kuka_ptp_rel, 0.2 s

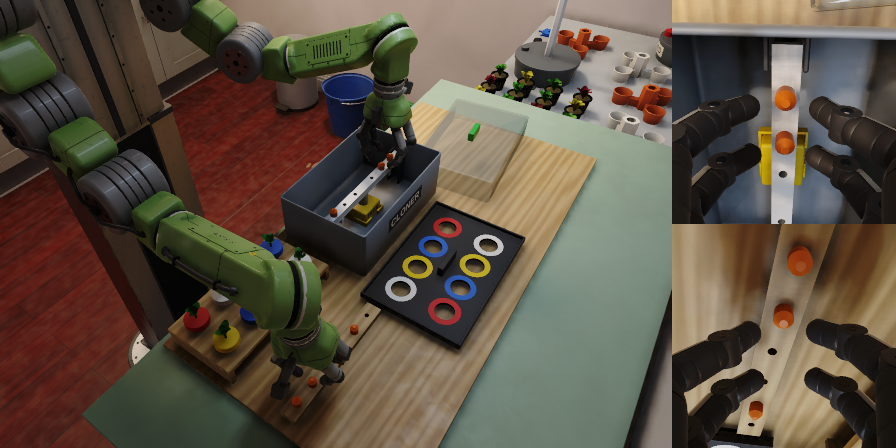R joints 2 16 38 43 148 124 -59, 577 -169 58, -5 19 -98, -96 -27 0, 28, tips 18 -22 147, 18 22 147, -18 22 147, -18 -22 146. L joints 15 -31 76 64 126 140 -69, 429 287 117, 0 0 -100, 100 -1 0, 31, tips 18 23 147, 18 -23 147, -18 -23 147, -18 23 146. Torso joints 805. Base. Camera 857 -464 774, -43 56 -71, 82 58 -3

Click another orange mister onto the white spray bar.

R: PTP_REL {A1 0.09, A2 0.64, A3 -2.02, A4 -0.29, A5 1.43, A6 -2.52, A7 1.06}
L: GRIP(30.8)
